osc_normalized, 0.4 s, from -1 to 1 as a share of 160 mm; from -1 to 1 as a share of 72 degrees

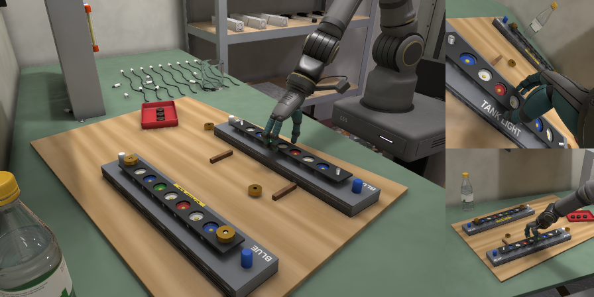R 502 105 62, 1 2 -100, 99 16 1, 48, tips 13 9 105, 18 69 105, 3 70 105. Base. Camera 911 654 411, -38 -80 -47, -90 44 -3

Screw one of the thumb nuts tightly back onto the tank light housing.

[0.062, -0.227, 0.174, -0.001, -0.001, 0.039, -0.26, 0.000, 0.007, 0.000, 0.000, 0.000, 0.000, 0.000, 0.000, 0.000, 0.000, 0.000, 0.000]
